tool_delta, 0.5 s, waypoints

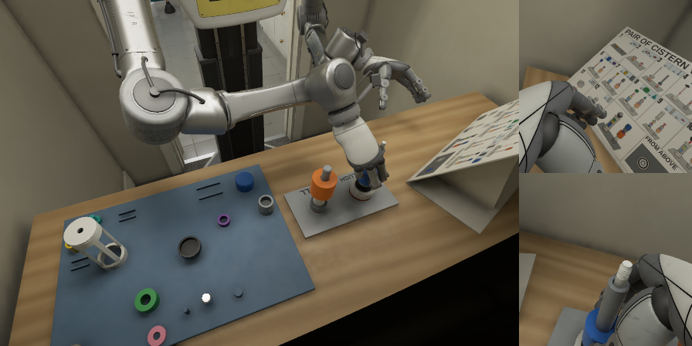R 242 503 388, 36 93 8, 20 1 -98, 36, tips 14 23 134, 26 74 136, 7 76 135, -11 46 60. L 376 467 603, 23 46 -86, -97 0 -26, 104, tips 9 10 133, 25 -112 135, 6 -113 135, -11 -113 131. Base. Camera 600, -3 79 61, 100 3 0

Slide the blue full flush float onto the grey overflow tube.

R500500500499502500502t500499500i500501500m500501500r500499501 L500500500500500500500i500500500m500500500 B500501500
